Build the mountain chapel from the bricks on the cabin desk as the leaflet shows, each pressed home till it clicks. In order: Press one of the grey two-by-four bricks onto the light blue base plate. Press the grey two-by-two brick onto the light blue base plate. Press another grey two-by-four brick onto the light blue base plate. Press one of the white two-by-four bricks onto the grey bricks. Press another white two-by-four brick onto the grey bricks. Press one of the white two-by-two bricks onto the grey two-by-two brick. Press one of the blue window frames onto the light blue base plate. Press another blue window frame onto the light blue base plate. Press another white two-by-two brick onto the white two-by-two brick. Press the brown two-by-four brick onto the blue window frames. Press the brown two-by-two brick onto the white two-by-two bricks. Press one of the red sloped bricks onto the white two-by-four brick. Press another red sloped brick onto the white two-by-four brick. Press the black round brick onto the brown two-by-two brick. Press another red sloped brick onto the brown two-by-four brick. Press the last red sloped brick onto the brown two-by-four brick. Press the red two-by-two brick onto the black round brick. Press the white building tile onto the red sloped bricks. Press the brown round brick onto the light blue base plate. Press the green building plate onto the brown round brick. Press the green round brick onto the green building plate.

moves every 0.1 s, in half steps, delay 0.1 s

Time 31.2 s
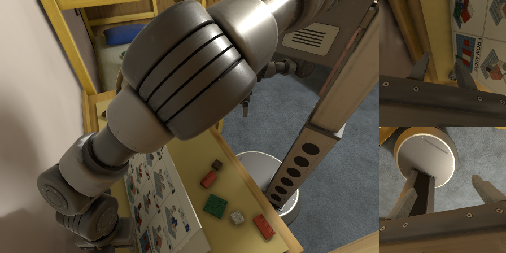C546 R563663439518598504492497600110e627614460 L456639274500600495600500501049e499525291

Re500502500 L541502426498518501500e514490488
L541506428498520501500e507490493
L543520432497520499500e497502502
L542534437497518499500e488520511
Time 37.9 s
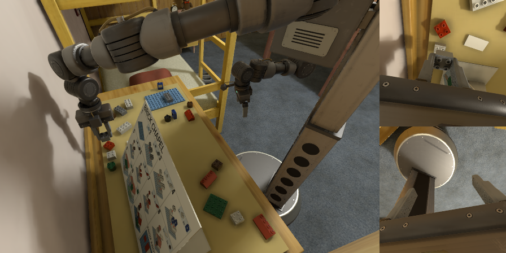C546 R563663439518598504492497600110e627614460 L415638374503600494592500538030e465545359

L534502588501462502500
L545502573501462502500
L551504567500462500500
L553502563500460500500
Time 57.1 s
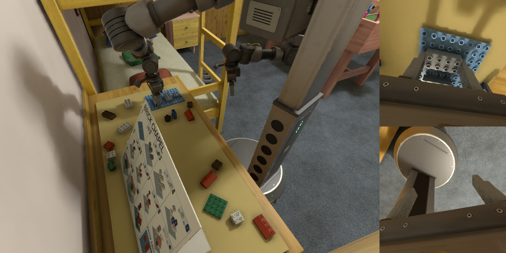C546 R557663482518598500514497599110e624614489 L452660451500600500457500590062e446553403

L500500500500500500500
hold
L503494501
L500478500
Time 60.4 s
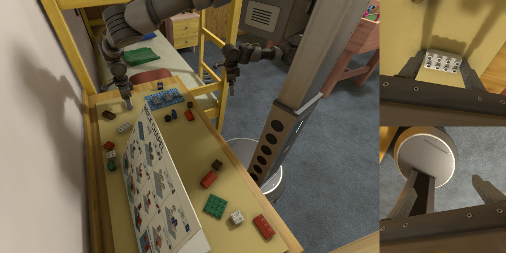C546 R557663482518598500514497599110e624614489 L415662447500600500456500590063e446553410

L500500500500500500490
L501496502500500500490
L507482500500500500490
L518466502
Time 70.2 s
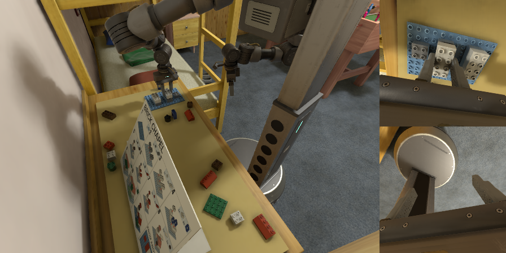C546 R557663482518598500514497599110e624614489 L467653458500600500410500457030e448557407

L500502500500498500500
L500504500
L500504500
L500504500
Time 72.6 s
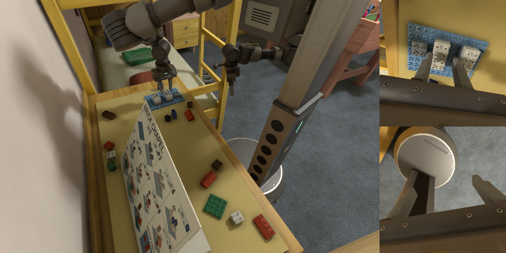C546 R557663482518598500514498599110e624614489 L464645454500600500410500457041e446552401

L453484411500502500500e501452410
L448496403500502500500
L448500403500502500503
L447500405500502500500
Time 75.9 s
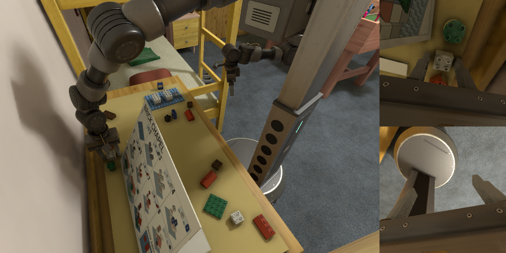C546 R557663482518598500514497599110e624614489 L416661365501600500407501464042e456542365

L501500502500500500466
L501496502
L502476503500502500500
L506454508500508500500
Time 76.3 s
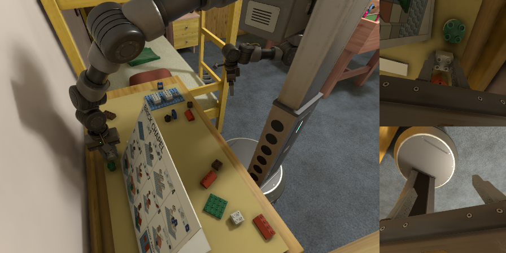C546 R557663482518598500514497599110e624614489 L416661365501600500407501464030e456540364

L516436523500520500500
L526428541500530500500
L535438558500536500500
L543456570500538500500
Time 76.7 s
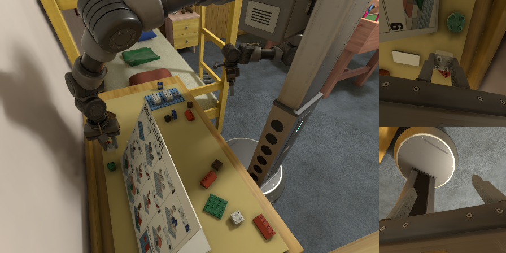C546 R557663482518598500514497599110e624614489 L420648371500600500402500479030e458528358

L549476578500536500500
L554490586502536499500
L558498591502538499500
L556500592500538500500
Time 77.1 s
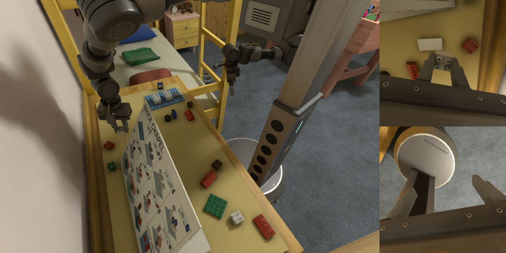C546 R557663482518598500514497599110e624614489 L430643388500600500400500506030e458527358

L557500594499536498500
L559500593499536498500e479524536
L557500594500536500500
L556498592500536500500
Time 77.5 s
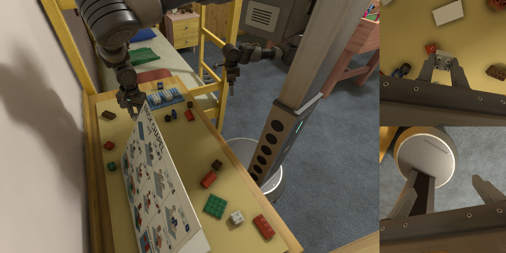C546 R557663482518598500514497599110e624614489 L442643407500600500405500533030e454532365

L561500592499538498500
L558500591502536499500
L557500594502536499500
L556500592500536500500
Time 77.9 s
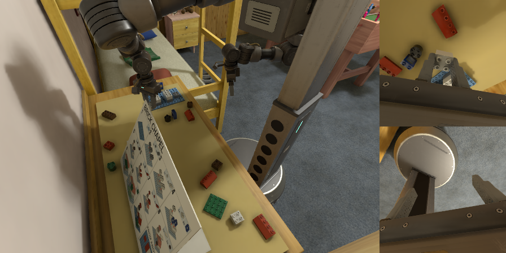C546 R557663482518598500514497599110e624614489 L454643426500600500417500556030e449540377

L556502592500538500500e478536592
L557502594500538500500e482536602
L559500593500536500500
L558500591500536500500
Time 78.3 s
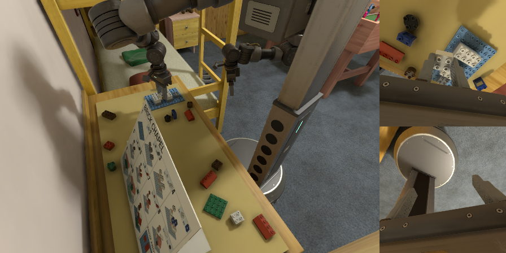C546 R557663482518598500514497599110e624614489 L466643445500600500436500576030e446548397

L554502586500534500500
L548508576500530500500e501512604
L531526549500520500500
L512542521
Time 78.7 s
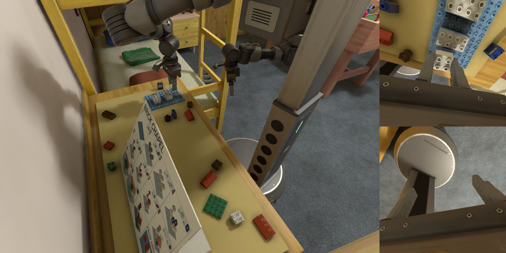C546 R557663482518598500514497599110e624614489 L477645463500600500455500589030e446553417

L504540502500502500500
L501526497
L501516497
L500510500
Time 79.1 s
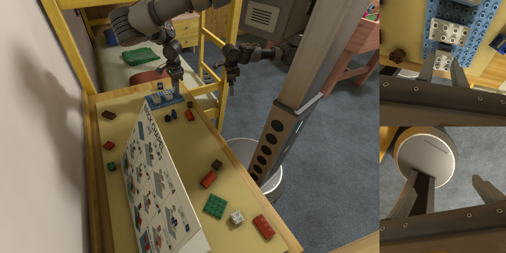C546 R557663482518598500514497599110e624614489 L477651464500600500457500590030e447556418

hold
hold
L500500500
hold
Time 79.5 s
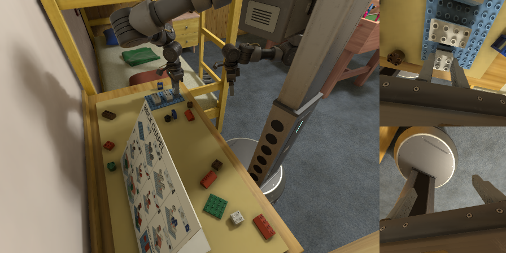C546 R557663482518598500514497599110e624614489 L477653464500600500457500590030e448557417

hold
L500502500
L500506500
L500506500
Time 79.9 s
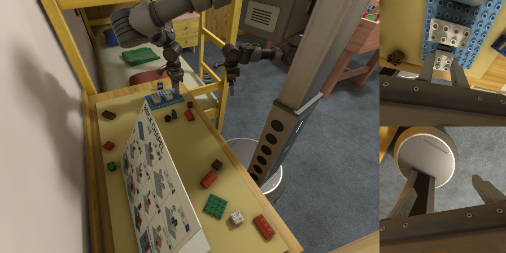C546 R557663482518598500514497599110e624614489 L477653464500600500457500590030e448557417

L500506500
L502504499
L502504499
L502508499
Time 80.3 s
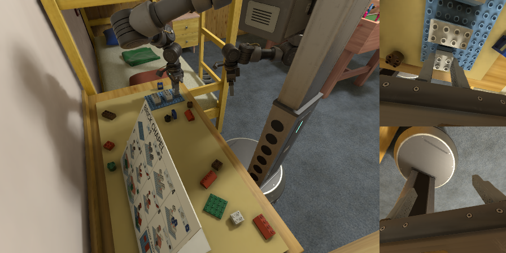C546 R557663482518598500514497599110e624614489 L477654464500600500457500590030e448558417

L500512500
L500518500
L500520500
hold
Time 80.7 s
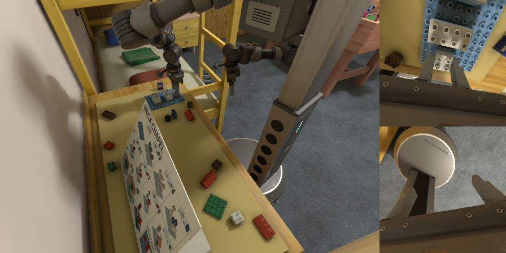C546 R557663482518598500514497599110e624614489 L477655464500600500457500590030e448558418

hold
hold
L502510499
L502502499500500500510
L500500500500500500508
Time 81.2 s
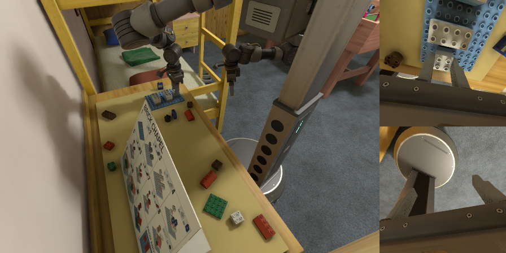C546 R557663482518598500514497599110e624614489 L477655464500600500457500590030e448558417

hold
hold
L502496499
L500482500
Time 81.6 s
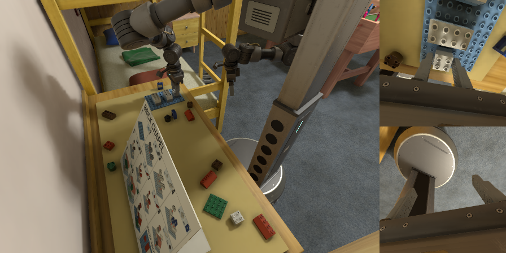C546 R557663482518598500514497599110e624614489 L477655464500600500457500590038e448558417

L497464502499502498500
L489450512499508498500
L474448525500516500497
L453466542500522500500e489466522
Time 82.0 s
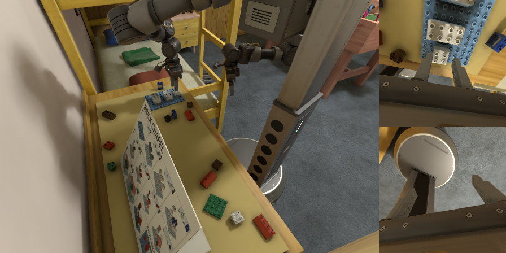C546 R557663482518598500514497599110e624614489 L475646466500600500462500592038e446553418

L436490556500524500497
L428506561500526500500
L431514559500524500500
L441514552500522500500
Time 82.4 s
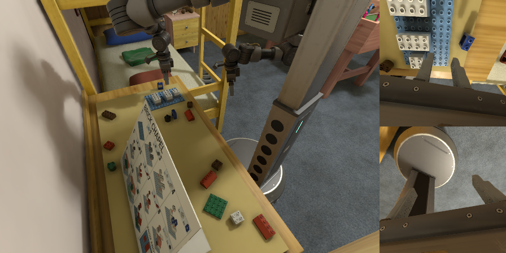C546 R557663482518598500514497599110e624614489 L461646478501600500479501598035e446550426

L455512541501516502500
L470512528501510502500
L485510513501506502500
L493508505
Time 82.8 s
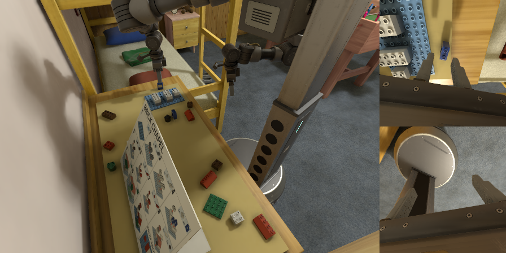C546 R557663482518598500514497599110e624614489 L454648484500600500488500599035e447550431

L498508501
hold
hold
hold
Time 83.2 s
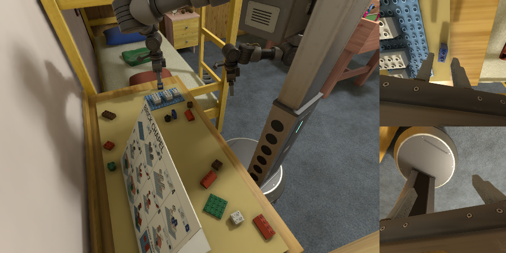C546 R557663482518598500514497599110e624614489 L454649484500600500488500599035e447551431

L499514498
L499528498500498500500
L499536498
L500536500
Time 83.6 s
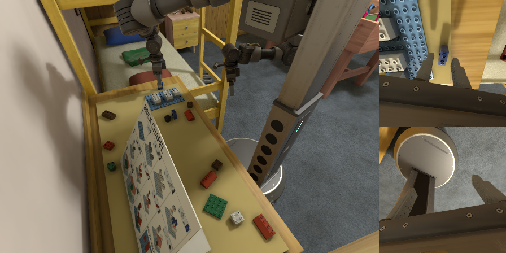C546 R557663482518598500514497599110e624614489 L454654484500600500487500599035e448554432

L502530499
L501522502
hold
hold
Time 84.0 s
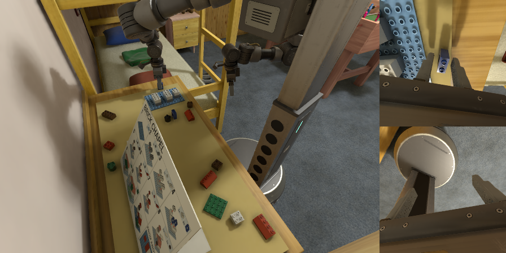C546 R557663482518598500514497599110e624614489 L454659484500600500487500599035e450556433

L500500500
L500500500500500500465
hold
hold
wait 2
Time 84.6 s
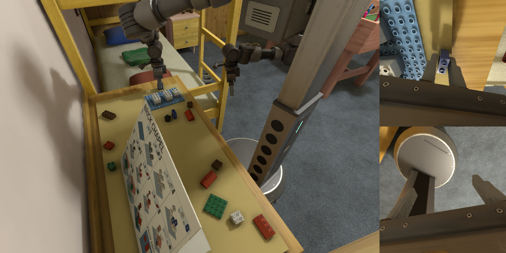C546 R557663482518598500514497599110e624614489 L454659484500600500487500599015e450556433

hold
L501490497500498500500
L502472492500496500500
L503452476500490500500
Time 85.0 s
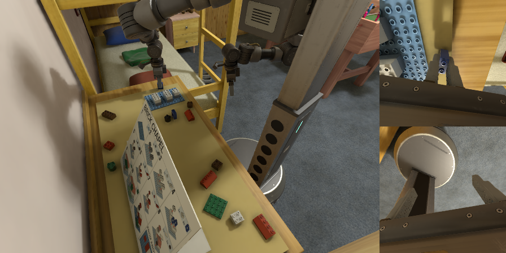C546 R557663482518598500514497599110e624614489 L454657484500600500486500599014e449555432

L506440452500480500500e475462447
L509438431499470498500
L511448417499468498500
L511466420499470498500
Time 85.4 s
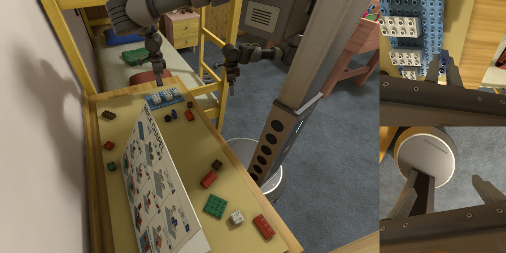C546 R557663482518598500514497599110e624614488 L455645471500600500468500595014e444548418

L509486428500476500500
L506504452500484500500
L504512478
L502514496
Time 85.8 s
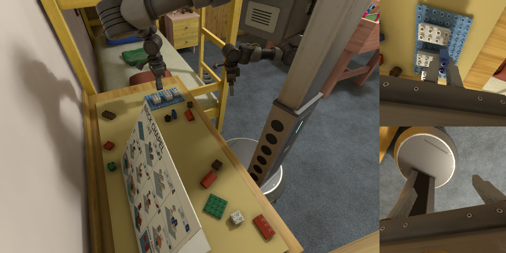C546 R557663482518598500514497599110e624614488 L457644460500600500456500590014e444547408

L500512500
L500508500
hold
hold
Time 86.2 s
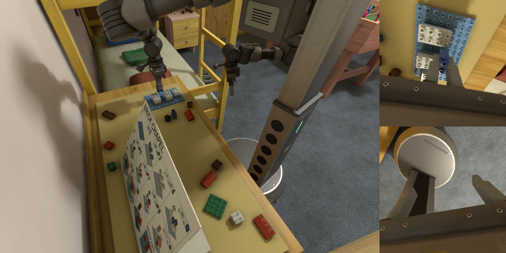C546 R557663482518598500514497599110e624614489 L457646460500600500457500590014e444548408

hold
L500504500
L500508500
L500510500
